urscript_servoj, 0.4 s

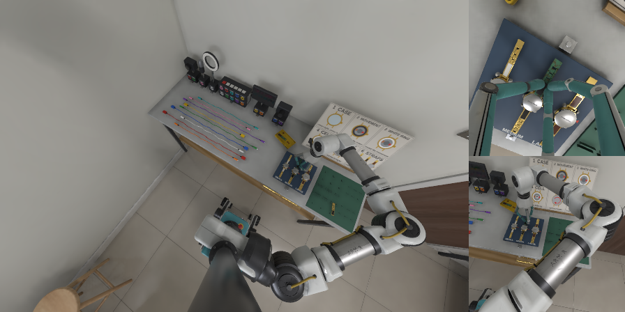R joints 111 44 -111 90 -81 78 -43, 585 -183 40, 0 0 -100, -6 -100 0, 4, tips 0 -11 198, 5 5 197, -4 5 198. Torso joints 253. Base. Camera 137 20 951, 31 18 -93, 49 -87 -1
servoj([1.9348, 0.7594, -1.9397, 1.5722, -1.4063, 1.3691, -0.7457])
rq_move(250)
set_thumb([0.000, -0.011, 0.198])
set_index([0.005, 0.005, 0.197])
set_middle([-0.004, 0.005, 0.198])
set_torso([0.253])
set_base([0.000, 0.000, 0.0000])

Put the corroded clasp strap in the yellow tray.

servoj([1.9507, 0.7597, -1.9383, 1.5739, -1.3944, 1.3834, -0.7466])
rq_move(242)
set_thumb([0.000, 0.006, 0.192])
set_index([-0.012, -0.007, 0.189])
set_middle([0.013, -0.007, 0.188])
set_base([0.000, 0.000, 0.0002])
